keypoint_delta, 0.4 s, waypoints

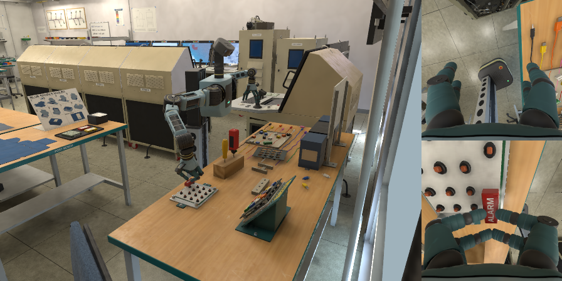R -99 661 1240, 11 98 18, -85 0 53, 11, tips 19 -15 109, 19 13 108, -19 5 108, -19 -5 108. L 319 506 2296, 0 100 0, 70 0 -71, 112, tips 19 66 131, 19 -66 131, -19 -66 131, -19 66 131. Base. Camera 703, 0 35 94, 100 1 0

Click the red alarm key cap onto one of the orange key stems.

R500524502491500506509500494t500508495i500490493m500490493r500509493 L500500502500500500500500500 B501500500
